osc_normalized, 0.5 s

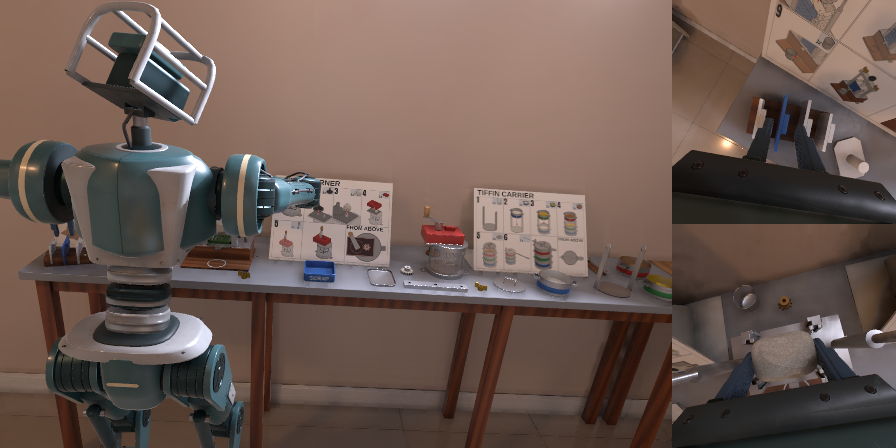R 538 -50 117, 48 1 -88, 2 -100 0, 77. L 415 411 103, 33 11 -94, 31 -95 0, 31. Base. Camera -921 -374 690, 94 -4 -35, -1 -100 8

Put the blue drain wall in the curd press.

[0.010, 0.002, -0.167, 0.000, 0.000, 0.000, -0.35, 0.014, 0.002, -0.161, -0.007, 0.011, 0.014, 0.44, 0.000, 0.000, 0.000]
